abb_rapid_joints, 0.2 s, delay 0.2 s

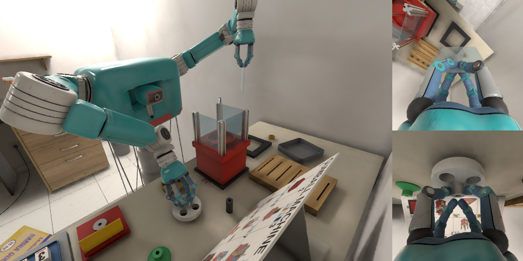R joints 91 48 -113 120 -141 69 -102, 477 -208 51, 59 -13 -79, 69 58 42, 17, tips 0 -21 122, 22 0 122, 0 10 117, -9 0 117. L joints 108 68 -72 95 -64 106 -141, 431 255 385, 0 0 -100, -96 28 0, 2, tips 0 8 122, 8 0 122, 0 -7 122, -7 0 122. Torso joints 491. Base. Camera 760 -479 484, -57 69 -45, 79 61 -7
T_ROB_R: MoveAbsJ [91.5,47.6,-113.2,119.7,-141.0,68.6,-101.8], vmax, fine, tool0;
T_ROB_R: g_MoveTo 17.3;
T_ROB_R: Set_thumb [0.0,-20.9,122.0];
T_ROB_R: Set_index [22.5,0.0,122.4];
T_ROB_R: Set_middle [0.0,9.8,117.0];
T_ROB_R: Set_ring [-8.7,0.0,117.3];
T_ROB_L: MoveAbsJ [107.6,67.6,-71.9,95.2,-63.5,105.6,-141.2], vmax, fine, tool0;
T_ROB_L: g_MoveTo 1.5;
T_ROB_L: Set_thumb [0.0,7.9,121.7];
T_ROB_L: Set_index [7.9,0.0,122.0];
T_ROB_L: Set_middle [0.0,-7.1,122.1];
T_ROB_L: Set_ring [-6.9,0.0,122.0];
Set_torso [490.7];
Set_base [0.0,0.0,0.0];

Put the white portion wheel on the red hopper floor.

T_ROB_R: MoveAbsJ [101.0,51.8,-109.0,124.4,-129.3,70.4,-106.9], vmax, fine, tool0;
T_ROB_R: g_MoveTo 2.5;
T_ROB_R: Set_thumb [0.0,-11.6,118.2];
T_ROB_R: Set_index [7.7,0.0,116.3];
T_ROB_R: Set_middle [0.0,8.7,116.5];
T_ROB_R: Set_ring [-8.7,0.0,117.6];
T_ROB_L: MoveAbsJ [107.6,67.6,-71.8,95.2,-63.5,105.6,-141.2], vmax, fine, tool0;
T_ROB_L: g_MoveTo 0.0;
T_ROB_L: Set_thumb [0.0,-6.2,112.6];
T_ROB_L: Set_index [-20.1,-5.0,99.0];
T_ROB_L: Set_middle [0.0,21.9,97.1];
T_ROB_L: Set_ring [20.1,-5.0,100.0];
